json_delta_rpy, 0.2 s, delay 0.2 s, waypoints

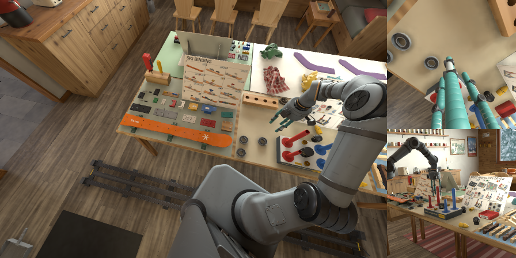R 576 17 126, 1 0 -100, 90 44 1, 54. Base. Camera -10 206 827, 35 25 -90, 58 -81 0

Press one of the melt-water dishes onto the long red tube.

{"arm": {"position": {"x": -0.2, "y": -0.6, "z": 0.1}, "rotation": {"roll": -0.1, "pitch": 0.0, "yaw": 0.0}}, "base": {"forward": -30.7, "left": 76.2, "turn_left": -8.1}}
